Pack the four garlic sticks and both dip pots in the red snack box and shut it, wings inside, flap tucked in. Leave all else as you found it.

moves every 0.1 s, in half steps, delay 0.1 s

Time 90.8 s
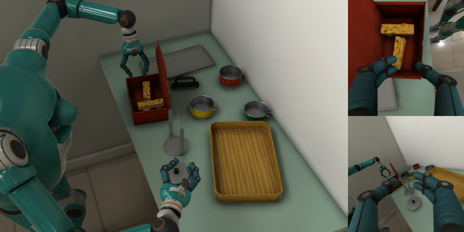C546 R501768457521507598591536478030t500476645i512523647m488523647e422797406 L456811614512595470402507482038t500528645i512473647m488473647e377752651

L508500501 B495500501
L507500500502500499500 B497500501
B498500501
L504502499
L514500500
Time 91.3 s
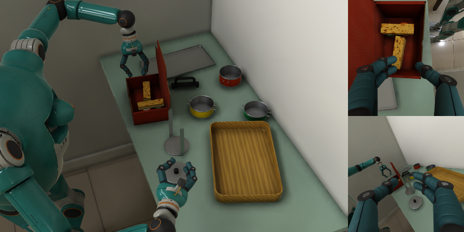C546 R499768458521507598591536478030t500476645i512523647m488523647e420797406 L456811614513595471402508482038t500528645i512473647m488473647e376753650

L518498494 B499501501
L516500488500502500500 B498503504
L514500485500504500500 B497505506
L518500480 B496506508
L522502475500502500500 B496507509
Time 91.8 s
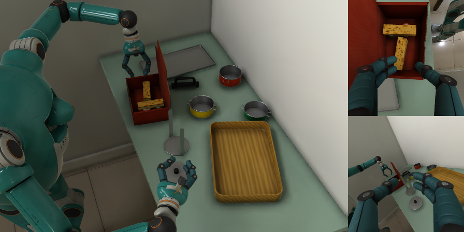C546 R499768460520507598591536479030t500476645i512523647m488523647e420797407 L458811614512595471402507483038t500528645i512473647m488473647e378757651

L527500469500504500500 B495509511
L532500466500506500500 B494510512
L533502463500506500500 B493511514
L535500458500504500500 B493512515
L538500455500504500500 B493513516
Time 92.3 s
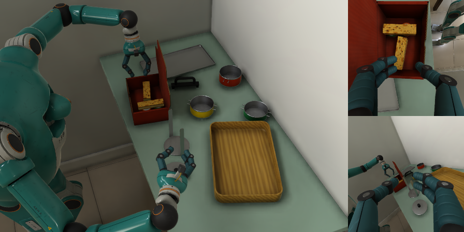C546 R498768471515507599592536483030t500476645i512523647m488523647e421797415 L458811614512595471402507483038t500528645i512473647m488473647e379763653

L540502454500506500500 B492513516
L542502454499508498500 B492514517
L542500452499508498500 B492514517
L543500450500506500500 B491514517
L544500451500506500500 B491514517
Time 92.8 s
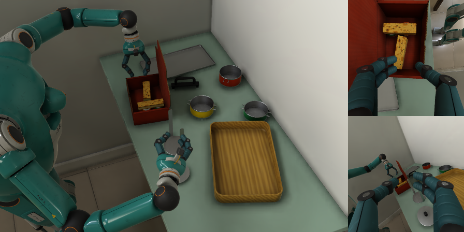C546 R495768486509507599593536489030t500476645i512523647m488523647e423797426 L458811614512595471402507483038t500528645i512473647m488473647e380768655

L540500451500506500500 B492514517
L538500456500506500500 B492513516
L538500456500506500500 B493512515
L535500458499506498500 B493511515
L533500462499504498500 B494511514
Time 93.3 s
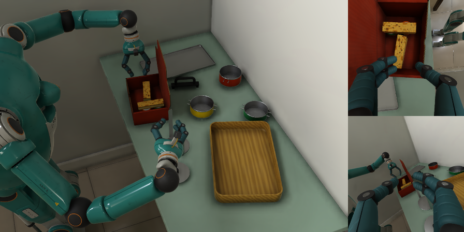C546 R492768500504507600593536494030t500476645i512523647m488523647e423797436 L457811615512595471402507482038t500528645i512473647m488473647e381771656

L529500467500504500500 B494510512
L524500472500504500500 B495508510
L521500478 B496507508
L515500480500502500500 B497505507
L512500486 B498504505
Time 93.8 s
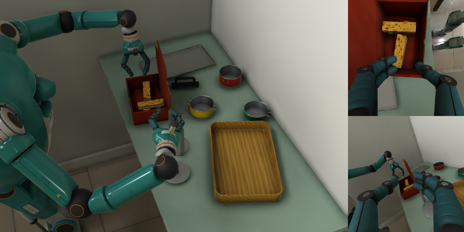C546 R488768512499507600593536499030t500476645i512523647m488523647e423797444 L457811615512595471402507482038t500528645i512473647m488473647e380772656

L508502492
hold
hold
hold
L500498500
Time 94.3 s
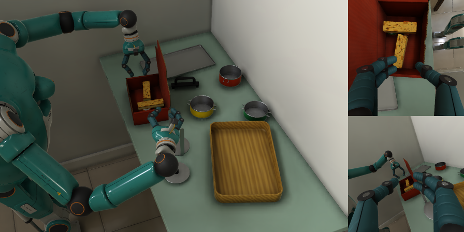C546 R488768514498507600593536500030t500476645i512523647m488523647e423797445 L457811615512595471402507482038t500528645i512473647m488473647e380772655

hold
L500500500
hold
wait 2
E489500
E464501
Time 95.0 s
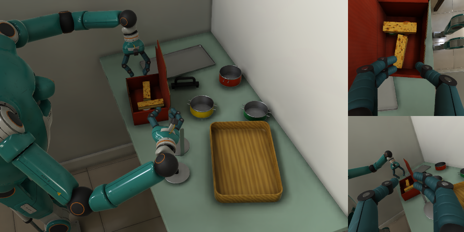C546 R488768514498507600593536500030t500476645i512523647m488523647e423797445 L457811615512595471402507481038t500528645i512473647m488473647e380772655

E432501
E405502
E393502
E402502
E430501
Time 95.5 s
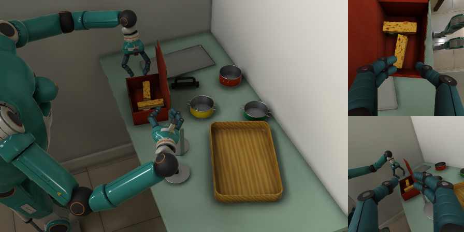C546 R488768514498507600593536500030t500476645i512523647m488523647e423797445 L457811615512595471402507481038t500528645i512473647m488473647e380772655

hold
hold
hold
hold
hold
hold
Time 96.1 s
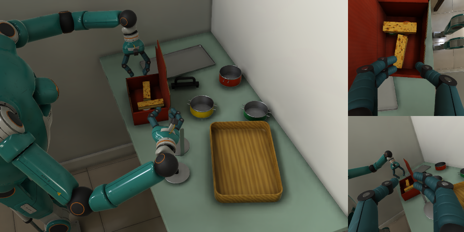C546 R488768514498507600593536500030t500476645i512523647m488523647e423797445 L457811615512595471402507481038t500528645i512473647m488473647e380772655

hold
Le502514494
Le505534482
Le507548471
L501500498e509550465
Le511548462
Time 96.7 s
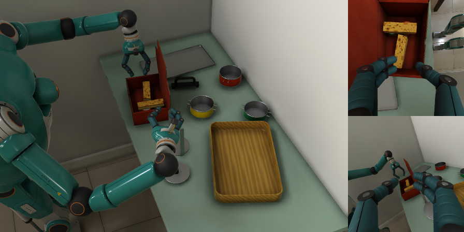C546 R488768514498507600593536500030t500476645i512523647m488523647e423797445 L457811615512595470402507481038t500528645i512473647m488473647e381778652

Le510544459
Le511540457
Le510530466
hold
hold
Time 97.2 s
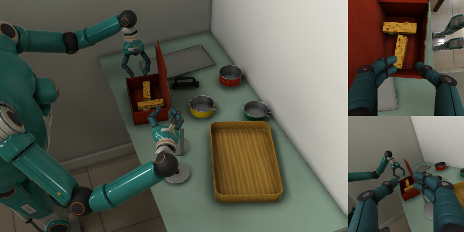C546 R488768514498507600593536500030t500476645i512523647m488523647e423797445 L457811615512595470402507481038t500528645i512473647m488473647e384790642

hold
hold
R501502520494498494500 L501490513498500499500t500499500i500502499m500503499e497486515
R501502542487496487500 L506478528495498497500t500498500e492472531
R501502563483494479500 L510464547493496493500t500492498i500507498m500507498e487456544
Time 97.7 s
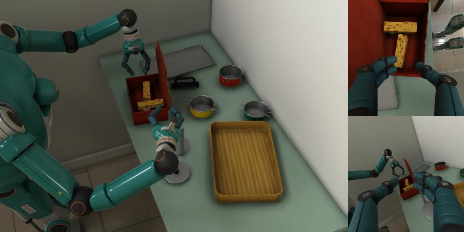C546 R488768517497509600594533500030t500476645i512523647m488523647e423797446 L458810616513594470402507481037t500528645i512474646m488475647e383789643

R503504576479492477500 L511456563491496492500t500498500i500501500m500501500e484446549
R503504583476492475500 L515448572489496491500t500492498i500506499m500506499e482436553
R503504583477492473500 L521444574488494490500t500502501i500498501m500498501e486436543
R503506583477492473500 L526444573486492488500t500495499i500504500m500504500
R503502583477492473500 L534448568486492486500t500503501i500498501m500498501
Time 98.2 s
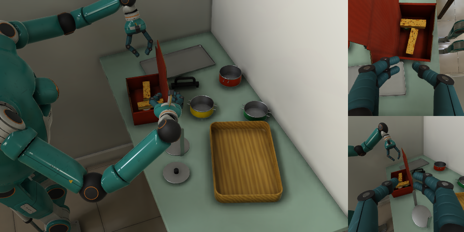C546 R488770538494530595599510503030t500476645i512523647m488523647e432791454 L463797634522590462404513475027t500522644i512478646m488479646e380774655

R503504583476494475500 L545464549486494486500t500502501
R503504583476494475500 L553480525487494487500
R503504583477492473500 L547496502489494491500
R501504582477492473500 L532506492494496494500m500499500
R501504582477492473500 L514506493
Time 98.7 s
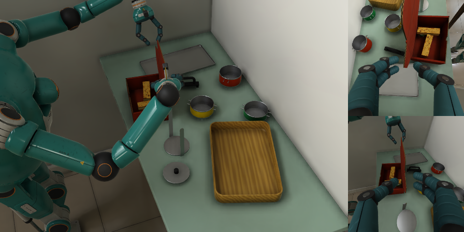C546 R489772560498551586599486510030t500476645i512523647m488523647e440782467 L475790642533582453407520468029t500524645i512477646m488478647e385767653

R500504579478492476500 L504502498
R500502562482494481500
R500502540488498485500
R500502519
R499500504498500499500
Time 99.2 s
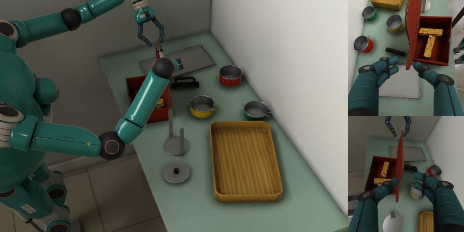C546 R489773576504564577594471519030t500476645i512523647m488523647e445772481 L476791641534581453408521468030t500524645i512477646m488477647e386767652

hold
hold
R498506513t500504500i500496500m500496500
R495514526i500495500m500495500
R492520533t500505500i500495500m500495500
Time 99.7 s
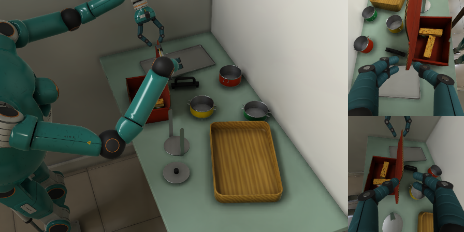C546 R489774578504564577594471519026t500478645i512521647m488521647e445772482 L476791641534581453408521468030t500524645i512477646m488477647e386767652

R493524536t500504500i500496500m500496500
R493526536t500504499i500497499m500497499
R493528532t500502500i500498500m500498500
R493524524t500505499i500496499m500496499
R495518518t500499500i500501500m500501500
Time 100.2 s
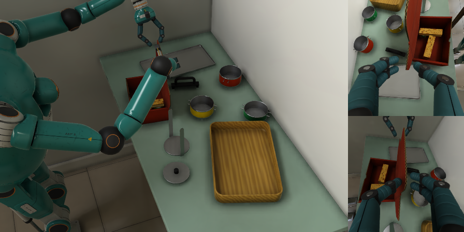C546 R487781587504564577594471519016t500483645i512516646m488516646e444774488 L476791641534581453408521468030t500524645i512477646m488477647e386767652

Rt500499500i500501500m500501500
Rt500498501i500501501m500501501
R500500500
hold
Rt500504500i500496500m500496500
Rt500505500i500494500m500494500
Rt500505500
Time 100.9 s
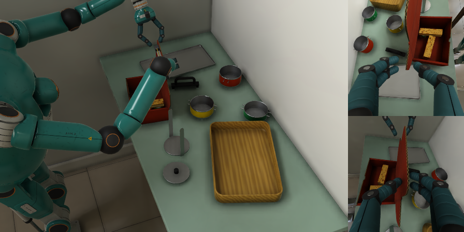C546 R486782589504564577594471519013t500484645i512514647m488514647e443775490 L476791641534581453408521468030t500524645i512477646m488477647e386767652

Rt500505500i500494500m500494500
Rt500505500i500494500m500494500
Rt500505500i500494500m500494500
Rt500504498i500496498m500497498
Rt500511494i500491495m500494496
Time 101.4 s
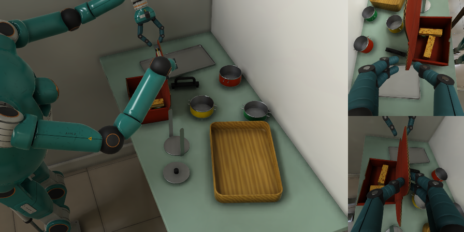C546 R486782589504564577594471519001t500489646i512509648m488506647e443775490 L476791641534581453408521468030t500524645i512477646m488477647e386767652

Rt500517491i500485492m500490494
Rt500518490i500484492m500489494
R500500500501500498500m500489495
R500500500502500494500t500517491
R498500499502500487500
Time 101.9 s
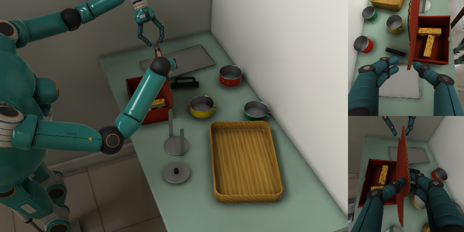C546 R486782589505564577594470519000t500492645i512508646m488505645e443776490 L476791641534581453408521468030t500524645i512477646m488477647e386767652

R495500497504500476500
R492502497507500468500
R489502498507500464500
R488502497507500464500
R486502496507500464500
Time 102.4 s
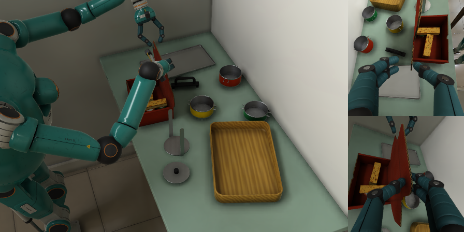C546 R484782589520557580583447517000t500492645i512509647m488505645e441782484 L476791641534581453408521468030t500524645i512477646m488477647e386767652

R486502496507500464500i500482492
R485504497507500464500
R485506497507500464500
R485506497505500463500
R483506496505500463500
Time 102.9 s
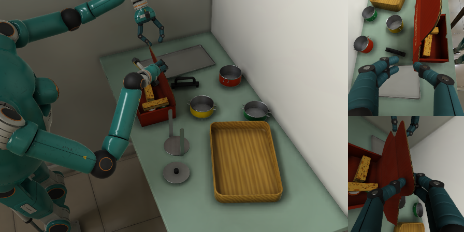C546 R481783588537541583561422512000t500492644i512511648m488504646e436791477 L476791641534581453408521468030t500524645i512477646m488477647e386767652

R483508496507500464500t500516492i500479490m500490495
R483510496507500464500
R485510497505500463500
R485510497505500463500
R488510497505500463500
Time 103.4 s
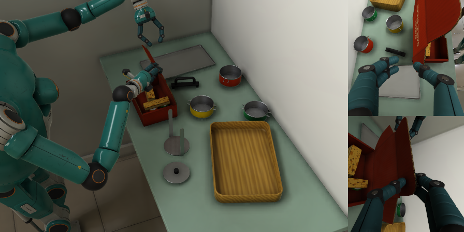C546 R476784587547521586532406506000t500492644i512512648m488504646e428801472 L476791641534581453408521468030t500524645i512477646m488477647e386767652

R489512498505500463500
R491514499505500463500i500477488m500491495
R493516500505502463500
R494516498504502464500
R492518497505500467500
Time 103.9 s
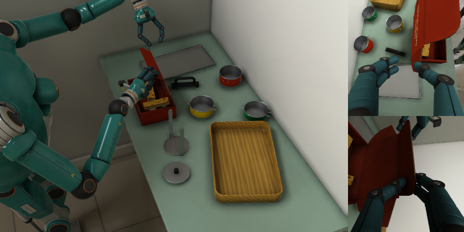C546 R473787587551499586500400499000t500492644i512512648m488504645e418810470 L476791641534581453408521468030t500524645i512477646m488477647e386767652

R494524498503500471500
R496528499501500477500
R500534500501500484500
R506534499502500489500
R509528501500502493500
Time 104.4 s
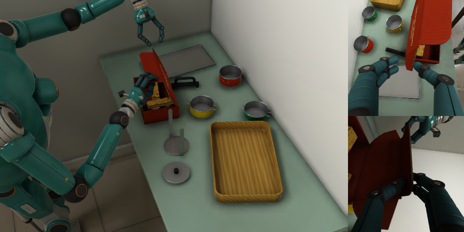C546 R472793586549485586479402495000t500492644i512510647m488504645e410816471 L476791641534581453408521468030t500524645i512477646m488477647e386767652

R509518501
R504510501
R503504499500500500500
hold
hold
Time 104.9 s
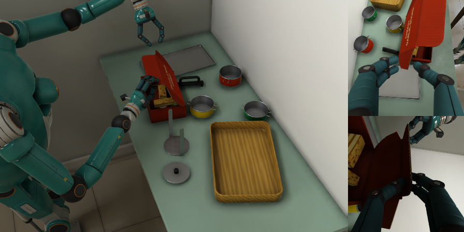C546 R473796586549484586477403495000t500492644i512510647m488504645e408818472 L476791641534581453408521468030t500524645i512477646m488477647e386767652

R502496501498500511500
R502492501495500523500
R502488501493500529500
R504488501494500534500
R506486502493500536500
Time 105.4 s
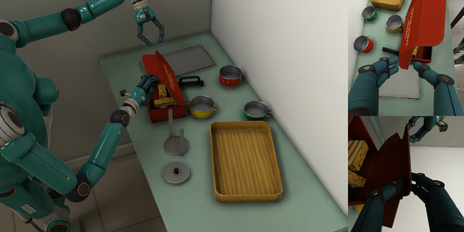C546 R474795587551496586494400499000t500492644i512509646m488505645e412815471 L476791641534581453408521468030t500524645i512477646m488477647e386767652

R506486502493500536500
R511484502493500536500
R515482503493500536500e549454501
R517480504493500536500e550450504
R517482504493500536500t500515493i500482491e547452509
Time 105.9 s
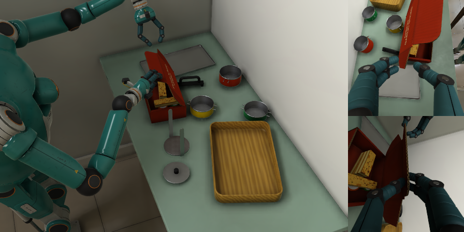C546 R477791587548519585528404506000t500492645i512508646m488505646e423805470 L476790641535581453408521468030t500524645i512477646m488477647e386767652

R519482503493500536500
R524482504493500536500
R529480507493500536500
R532482507495500537500
R536482507495498537500
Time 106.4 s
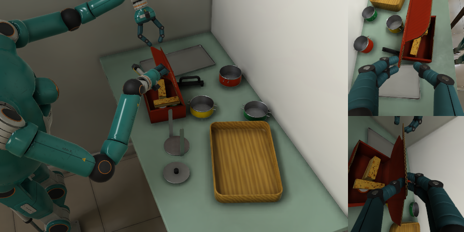C546 R483787589538540583559420512000t500491645i512506646m488505646e435792474 L476791641534581453408521468030t500524645i512477646m488477647e386767652

R541482508493498536500
R547482512494500534500t500516492i500485492m500489495
R550484511495500533500
R544488510496500524500
R536492507497500515500
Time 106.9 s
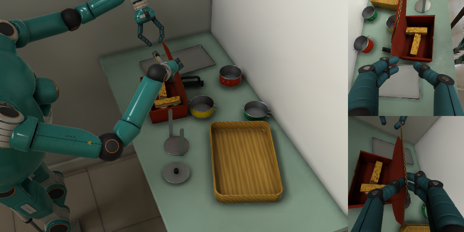C546 R495784591523555580581443516000t500491645i512506646m488506646e443778484 L476791641534581453408521468030t500524645i512477646m488477647e386767652

R521496504
hold
R500500500500500500500
hold
hold
R509500501499494504500
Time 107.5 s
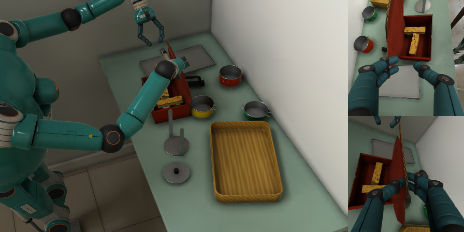C546 R499783592520557580583447517000t500491645i512506646m488506646e444773489 L476791641534581453408521468030t500524645i512477646m488477647e386767652

R515500503499486509500
R518500505502486501500
R517502507503492488500
R517506504505498477500
R515508503508500469500
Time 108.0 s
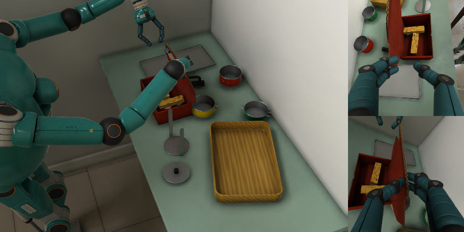C546 R503783593514557581581447523000t500491645i512506646m488506646e444770494 L476791641534581453408521468030t500524645i512477646m488477647e386767652

R513510502510500466500
R509510501509500468500
R504508501508500474500
R504506501506500480500
R502504501503500488500
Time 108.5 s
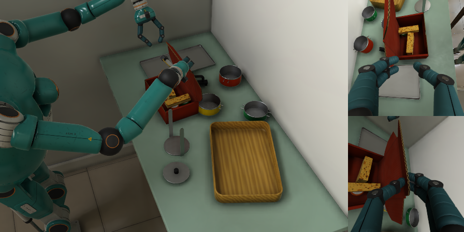C546 R506784594527544585563425519000t500492645i512507646m488506646e442778489 L476791641534581453408521468030t500524645i512477646m488477647e386767652

hold
hold
hold
L497512486t500498500i500501500m500502500
L491528470501498503500t500493498i500505499m500506499
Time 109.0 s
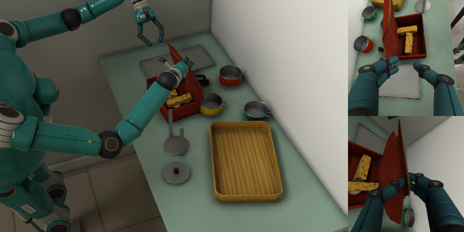C546 R506785594529541586559421517000t500492645i512507646m488506646e441780488 L476791641535581453408521468030t500524645i512477646m488477647e386767652

L486548452501496503500t500497499i500502499m500502499
L482558440502494501500t500492497i500507498m500506498
R502500501 L478568432501492503500t500503501i500499501m500498501
L478570428501492503500m500498501
L478572428502494504500
